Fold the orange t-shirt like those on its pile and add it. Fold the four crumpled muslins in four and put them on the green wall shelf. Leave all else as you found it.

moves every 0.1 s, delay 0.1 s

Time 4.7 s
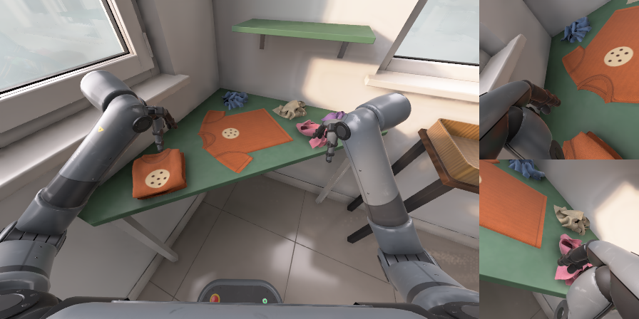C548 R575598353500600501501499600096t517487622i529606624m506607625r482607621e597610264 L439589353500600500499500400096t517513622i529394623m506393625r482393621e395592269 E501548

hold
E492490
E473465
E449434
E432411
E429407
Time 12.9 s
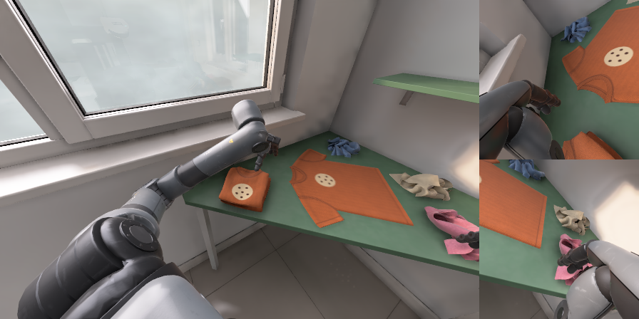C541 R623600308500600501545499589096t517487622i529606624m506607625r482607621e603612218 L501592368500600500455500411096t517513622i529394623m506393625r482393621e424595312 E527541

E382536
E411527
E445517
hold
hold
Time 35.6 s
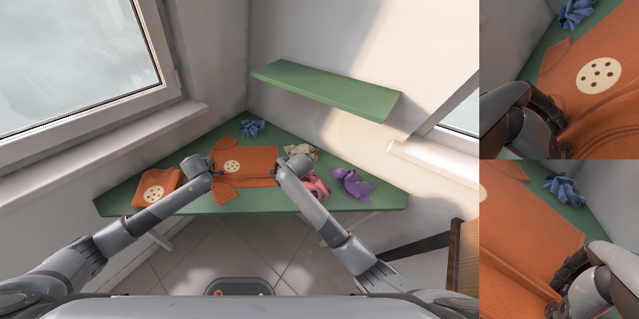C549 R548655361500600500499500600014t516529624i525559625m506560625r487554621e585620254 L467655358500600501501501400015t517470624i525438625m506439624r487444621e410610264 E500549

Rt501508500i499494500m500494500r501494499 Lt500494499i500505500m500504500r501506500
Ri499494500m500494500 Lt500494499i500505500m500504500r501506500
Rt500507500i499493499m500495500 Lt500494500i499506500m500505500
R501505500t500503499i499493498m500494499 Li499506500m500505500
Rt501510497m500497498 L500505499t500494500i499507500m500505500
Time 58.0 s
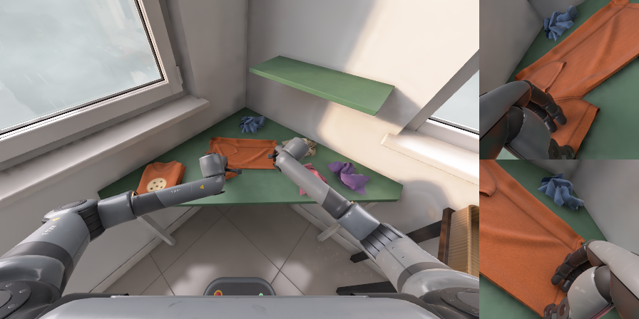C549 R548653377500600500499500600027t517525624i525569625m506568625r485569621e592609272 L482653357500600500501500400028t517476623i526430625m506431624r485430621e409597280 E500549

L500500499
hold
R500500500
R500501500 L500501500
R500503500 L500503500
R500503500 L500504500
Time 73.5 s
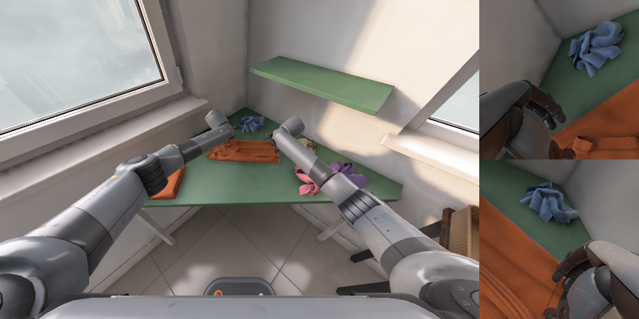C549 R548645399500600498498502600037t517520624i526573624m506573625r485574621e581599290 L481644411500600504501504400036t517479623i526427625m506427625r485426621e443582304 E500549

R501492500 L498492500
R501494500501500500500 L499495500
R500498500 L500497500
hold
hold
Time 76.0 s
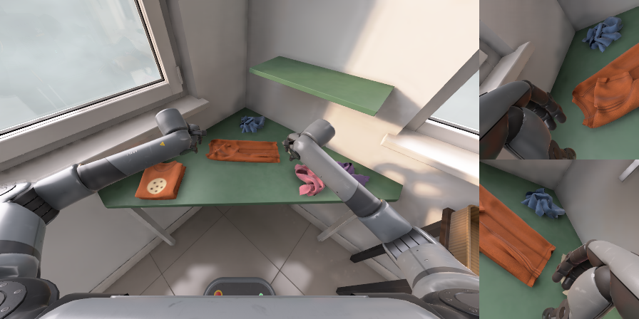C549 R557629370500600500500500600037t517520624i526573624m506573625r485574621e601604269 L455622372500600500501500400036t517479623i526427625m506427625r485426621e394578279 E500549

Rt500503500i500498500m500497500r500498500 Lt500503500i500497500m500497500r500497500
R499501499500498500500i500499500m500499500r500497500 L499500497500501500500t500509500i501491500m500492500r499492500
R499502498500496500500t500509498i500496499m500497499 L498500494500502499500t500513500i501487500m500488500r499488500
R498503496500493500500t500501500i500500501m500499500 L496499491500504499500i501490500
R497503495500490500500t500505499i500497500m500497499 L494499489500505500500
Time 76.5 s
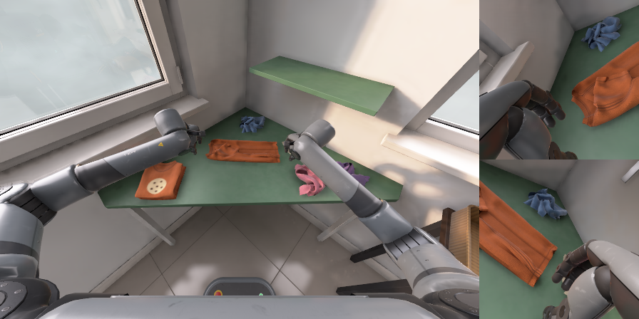C549 R557629369500600500495500600029t517526623i526571624m506571624r485571621e602604268 L454622370501600500498500400055t517489623i527417625m506417625r484417621e392577277 E500549

R497504495500488500500t500497501i500500501m500500501 L492498486500506500500m500498500
R498505494500487501500 L492498483500507500500
R497505493500486501500m500501500 L492498483500507500500
R497504494500486500500 L492498483500507500500
R497505494500486500500t500499500 L492498483499507500500
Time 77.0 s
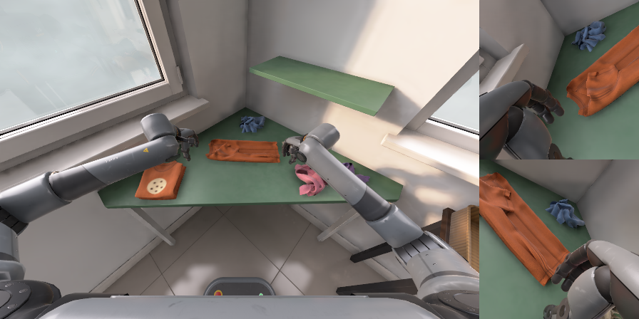C549 R555632367500600500472500596030t517524624i526571625m506571625r485571621e606602265 L450621362500600501486501401062t517493623i527414625m506414625r484414621e385573269 E500549

R497506494500486500500 L492499483499507500500
R497505494500486501500 L492499483500507500500
R497505493500486501500 L491498483500508500500
R497505493500487500500 L491498483500508499500
R497505494500487500500 L492498483499507499500
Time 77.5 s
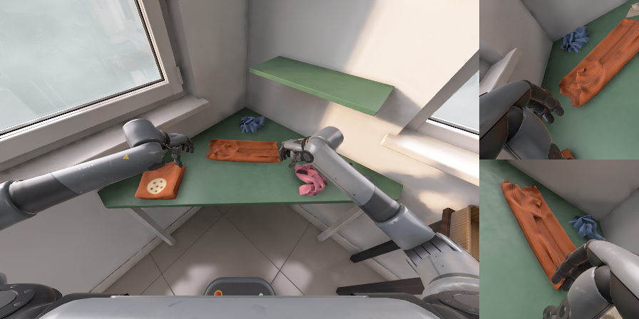C549 R554635363500600500448500585031t517523624i526571625m506571624r485571621e609600264 L446620352500600501472501404062t517493623i527414625m506414625r484414621e380565259 E500549

R496505494500486500500 L492499483499507500500
R497505494500486501500 L492498484500507500500
R497505494500486501500 L491498483500507500500
R497504494500486500500 L491498483500507500500
R497505494500486500500 L492498483500507500500
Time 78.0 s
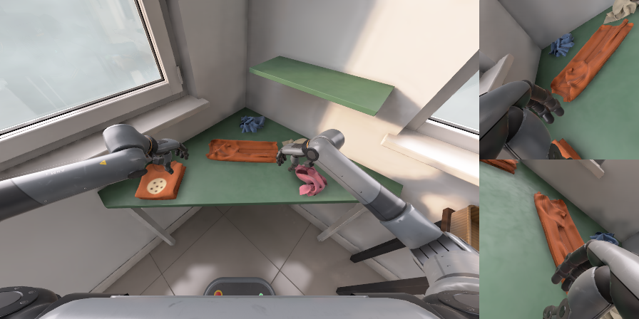C549 R552638360500600500428500569031t517523624i526571625m506571624r485571621e610597264 L442619343500600501460501409062t517493623i527414625m506414625r484414621e376554250 E500549

R497505494500486500500 L492499483499507500500
R497505494500486500500 L491498484499507500500
R497505494499486500500 L491498484500507500500
R497505493499487500500 L492498483500507500500
R497505493500487501500 L492498483500507500500
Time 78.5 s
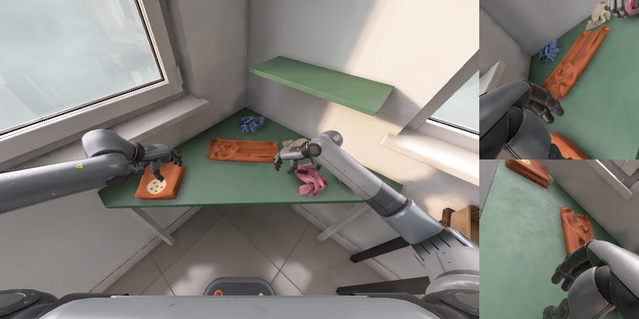C549 R550641357500600500412500548031t517523624i526571625m506571624r485571621e610596266 L437618334500600501448501415062t517493623i527414625m506414625r484414621e377540242 E500549

R497505494500486501500 L492498483499507500500
R497505494500486500500 L491499483499507500500
R496505494500486500500 L492498483500508500500
R497505494500487500500 L492498483500507500500
R497504495500488500500 L493498485499506500500
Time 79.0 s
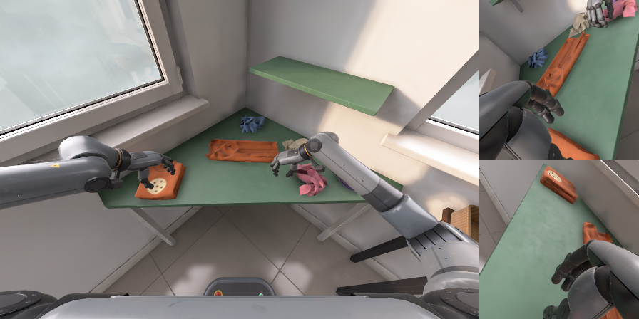C549 R549643353500600500403500523031t517523624i526571625m506571624r485571621e609596269 L433617325500600501436501423062t517493623i527414625m506414625r484414621e381525237 E500549

R498504495500489500500 L494499487499506500500
R498503496499492500500 L495499490500505500500
R499502498500495500500 L497499493500503500500
R499501499500497500500 L499499497
hold
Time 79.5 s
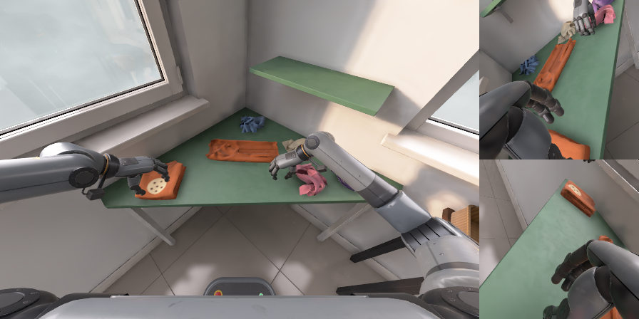C549 R548645351500600500400500508031t517523624i526571625m506571624r485571621e608596271 L431616319500600501430501428062t517493623i527414625m506414625r484414621e383520234 E500549

hold
hold
B504500500
B514500500
B529500500
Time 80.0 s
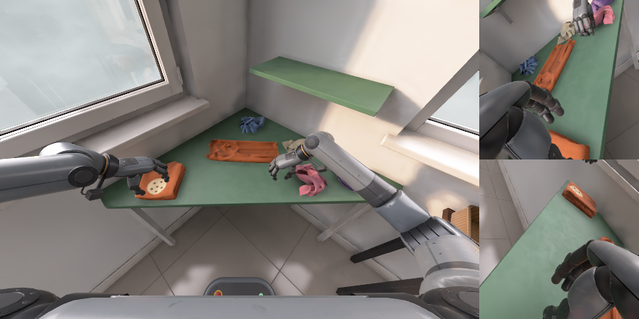C549 R547645352500600500400500508031t517523624i526571625m506571624r485571621e608596273 L431616320500600501430501428062t517493623i527414625m506414625r484414621e383521236 E500549

B543500500
B553500500
B557500500
B556500499
R500498498 L500499497 B551500499
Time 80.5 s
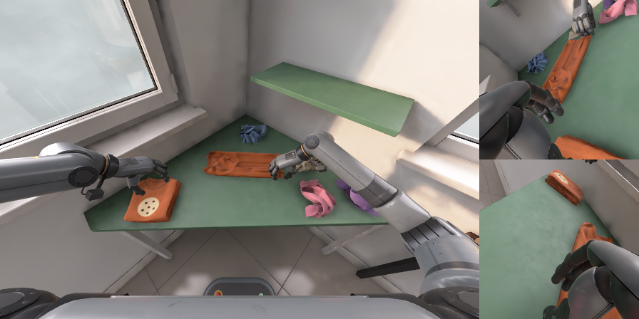C549 R547645351500600500400500508031t517523624i526571625m506571624r485571621e608595271 L431617319500600500430500428062t517493623i527414625m506414625r484414621e383520233 E500549

B540500500
B526500500
hold
hold
hold
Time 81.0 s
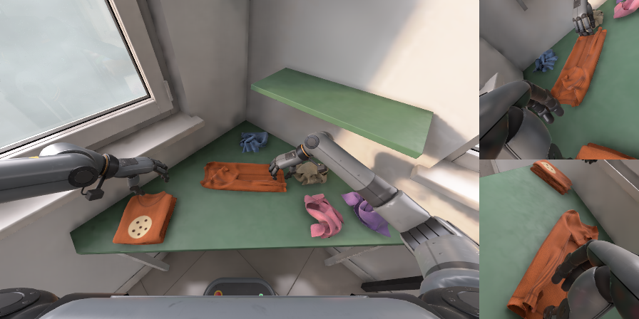C549 R548645351500600500400500508031t517523624i526571625m506571624r485571621e608595271 L431617319500600500430500428062t517493623i527414625m506414625r484414621e383520233 E500549

hold
hold
hold
hold
hold
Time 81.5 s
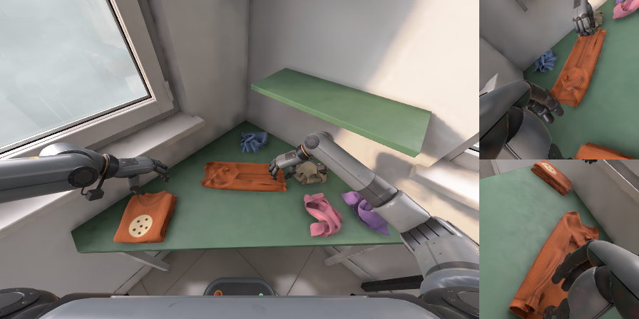C549 R547645351500600500400500508031t517523624i526571625m506571624r485571621e608595271 L431617319500600500430500428062t517493623i527414625m506414625r484414621e383520234 E500549

E500501
E500510
E500522
E500526
hold
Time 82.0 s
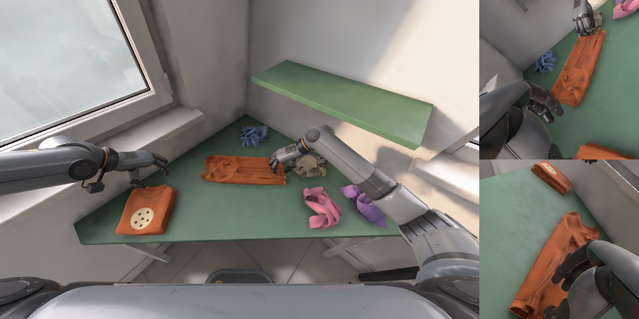C553 R548644352500600500400500508031t517523624i526571625m506571624r485571621e608594272 L431615320500600500430500428062t517493623i527414625m506414625r484414621e383519235 E500552

hold
hold
hold
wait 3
R500500497
R500501495
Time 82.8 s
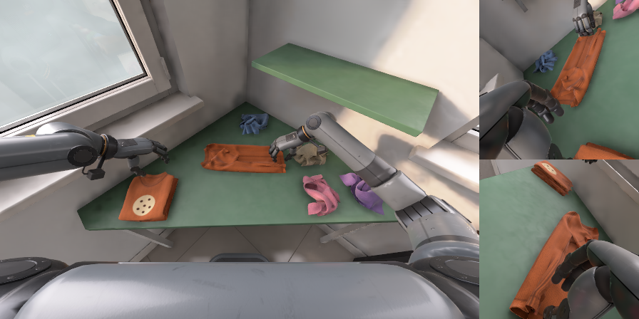C555 R548643352500600500400500508031t517523624i526571625m506571624r485571621e608593272 L431615320500600500430500429062t517493623i527414625m506414625r484414621e383518235 E500554

R500502492
R500502490
R500503490
R500505492
R500506494
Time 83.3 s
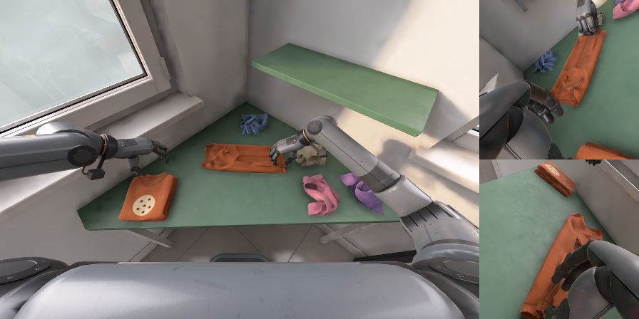C554 R548644348500600500400500508031t517523624i526571625m506571624r485571621e610594268 L431615320500600500430500429062t517493623i527414625m506414625r484414621e383518236 E500554

R500506496
R500507500
R500509503
R500508505
R500507506
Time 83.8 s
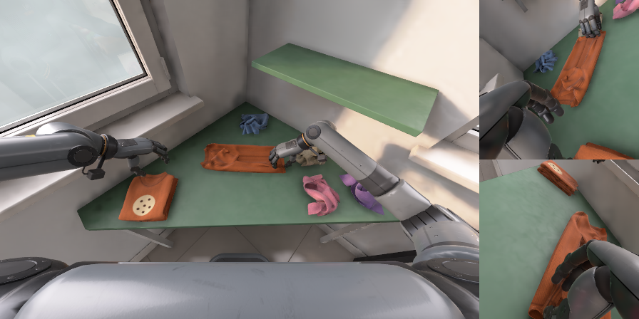C555 R548648347500600500400500508031t517523624i526571625m506571624r485571621e609595268 L431615320500600500430500429062t517493623i527414625m506414625r484414621e383518235 E500554

R500505508
R500504509500499500500
R500503510
R500502511500499500500
R500501510500499500500
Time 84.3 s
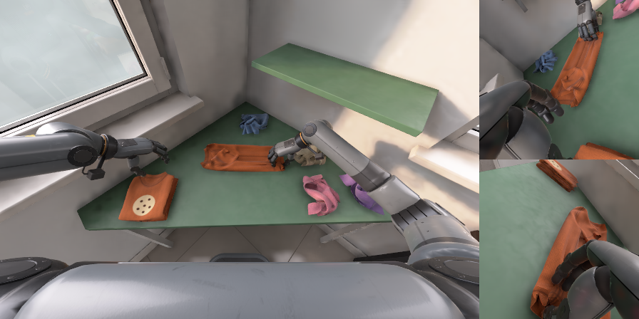C555 R548651352500600500400500507031t517523624i526571625m506571624r485571621e605596272 L431615320500600500430500429062t517493623i527414625m506414625r484414621e383518235 E500554

R500501510
R501501509500499500500i500500499
R501500508
R500500506
R500501504501499500500
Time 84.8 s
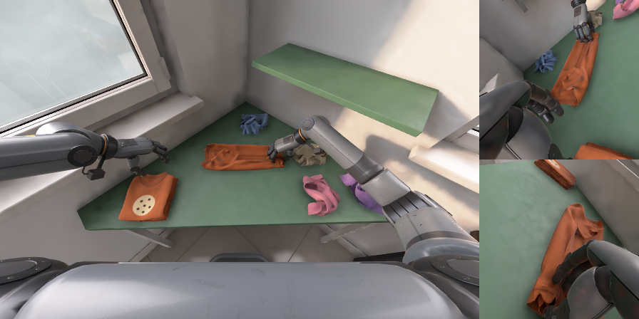C555 R548651357500600499400500505031t517523624i526571624m506571624r485571621e603595276 L431615320500600500430500429062t517493623i527414625m506414625r484414621e383518235 E500554

hold
hold
hold
Ri500500501
R500502500
R500503500
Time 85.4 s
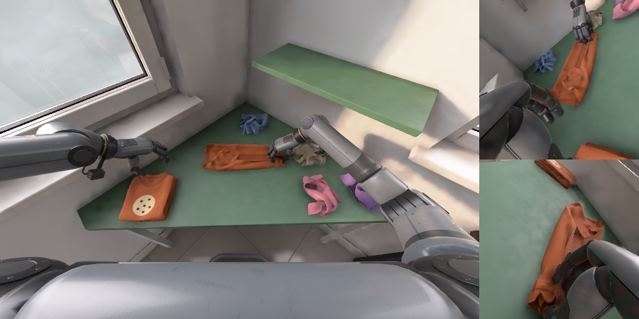C555 R548652358500600500400500504031t517523624i526571625m506571624r485571621e602595277 L431615320500600500430500429062t517493623i527414625m506414625r484414621e383518235 E500554

R500504500
hold
R501503500
hold
Rm500500501
R500504500
hold
R501503500m500501500
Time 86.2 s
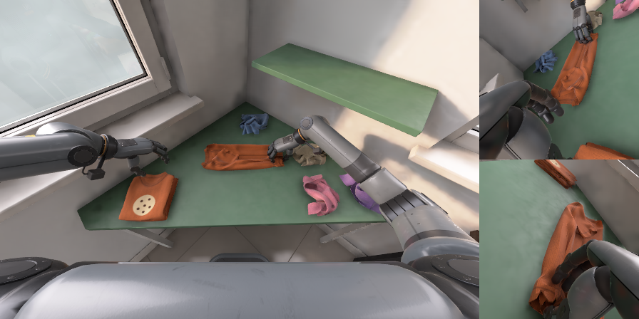C554 R548652358499600500400499504031t517523624i526570625m506570625r485571621e602596277 L431615320500600500430501429062t517493623i527414625m506414625r484414621e383518236 E500554

Ri500501500
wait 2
Rt500505500i500495500m500496500r500496500
hold
Rm500495500r500495500
R501504500t500504500i499494500m500495500r500495500
Rt500504500m500495500r500495500
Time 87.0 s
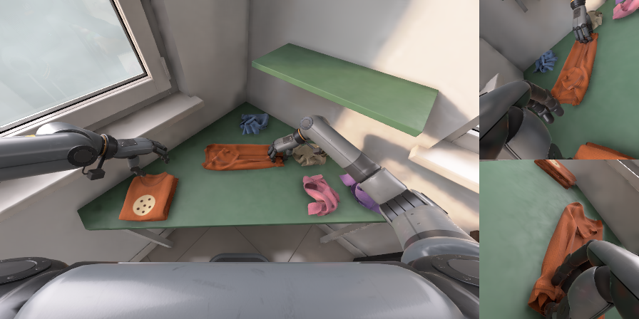C554 R548652358499600500400499504021t517528624i525567625m506565624r486565621e602596277 L431615320500600500430501429062t517493623i527414625m506414625r484414621e384518236 E500554

Rt500504500i499494500m500495500r500495500
Rt500504500i499493499m500495500r500495500
Rt500504500i499493499m500495500r500495500
Rt500505500i499493500m500495500r500495500
Rt500505500m500495500r500495500
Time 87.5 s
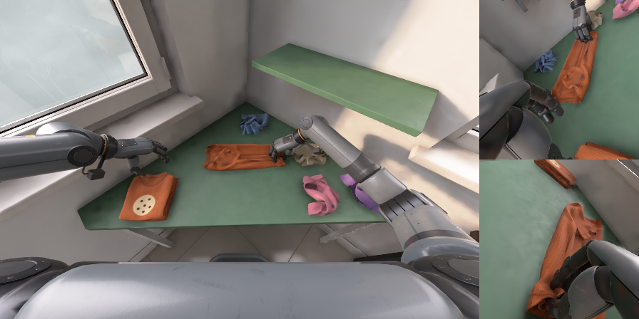C554 R548652358499600500400499504008t517534624i525559625m506558625r486558621e602596277 L431615320500600500430501429062t517493623i527414625m506414625r484414621e384518236 E500554

Rt500505500i500499500m500495500r500495500
R502504500t500505500m500495500r500495500
Rt500506500i500501499m500494500r500495500
Rt500507499m500494499r500495500
Rt500508499m500497499r500496500
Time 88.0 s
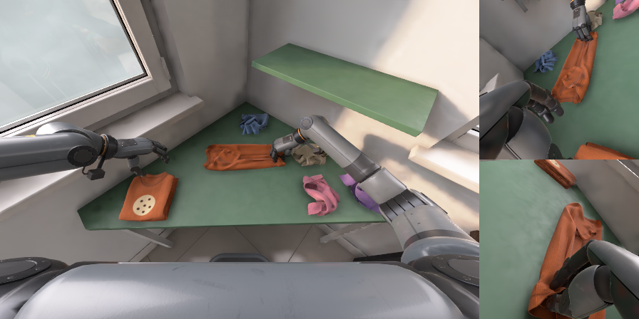C554 R548652358499600501400499504003t517537625i525559625m506553626r487550621e602596277 L431615320500600500430501429062t517493623i527414625m506414625r484414621e383518236 E500554

Rt501514495i499492498m500494497
Rt503524490i499486495m500491495
R501503499t504532485i498482493m500488494
hold
R502504499
Rt505530486
hold
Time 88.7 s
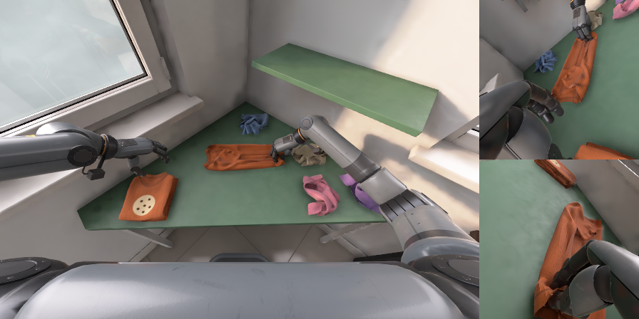C554 R548652358499600501400499504000t516540624i524555624m506554626r487548621e602596277 L431615320500600500430501429062t517493623i527414625m506414625r484414621e384518236 E500554

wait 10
R500501500
R500500499499500501500
R500498498499500502500
R500495497500500503500
R499492497500500504500
R498491498500501504500
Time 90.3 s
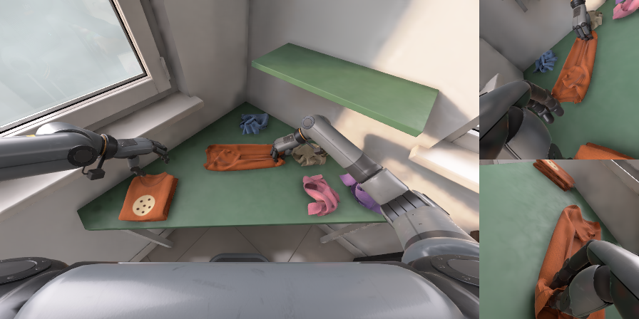C555 R547650357496600500400496504000t516540624i524555624m506554626r487548621e603596275 L431615320500600500430500429062t517493623i527414625m506414625r484414621e383518235 E500554

R497491498500500504500
R497491498500500504500
R498491498500500504500
R499492498500500504500
R499494499
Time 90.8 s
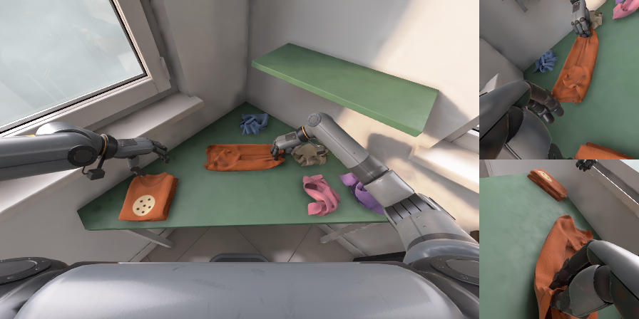C555 R546645356489599500401489505000t516540624i524555624m506554626r487548621e604596274 L431615320500600500430500429062t517493623i527414625m506414625r484414621e383518235 E500554

R499496499500500502500
hold
R500500500
hold
hold
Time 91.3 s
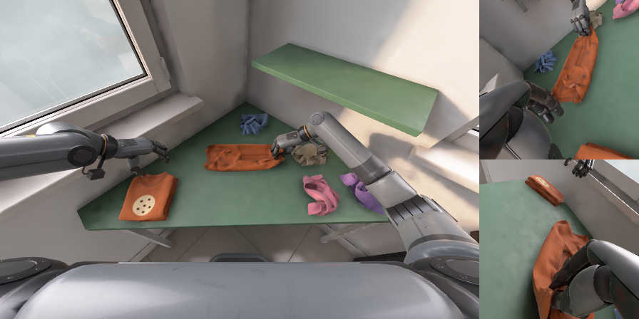C555 R546644356486599500401486505000t516540624i524555624m506554626r487548621e604596274 L431615320500600500430500429062t517493623i527414625m506414625r484414621e383518235 E500554

R500500498500500499500
R501500496500500498500
R502501494500500498500
R502502493500500497500
R502503492500500496500
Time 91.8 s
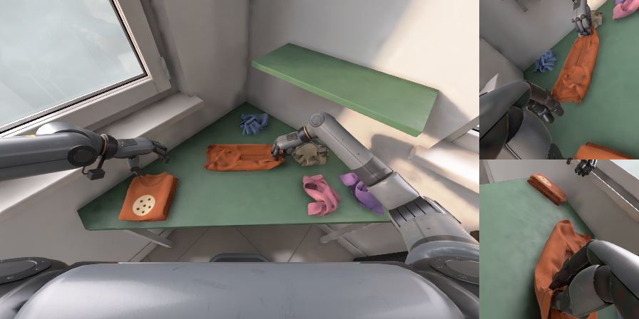C555 R546645353490599500401490505000t516540624i524555624m506554626r487548621e606596272 L431615320500600500430500429062t517493623i527414625m506414625r484414621e383518235 E500554

R503503491500500496500
R503504491500500496500
R504505491500500497500
R503505492499500497500
R503506492499500497500
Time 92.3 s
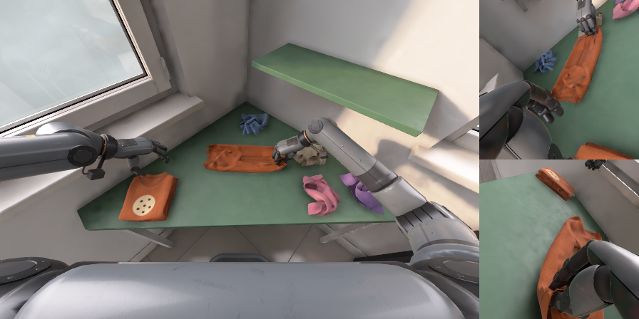C555 R548647349496600500400496505000t516540624i524555624m506554626r487548621e608595269 L431615320500600500430500429062t517493623i527414625m506414625r484414621e383518235 E500554

R503506493500500497500
R503505494500500498500
R502504496500500498500
R502503498
R501502499
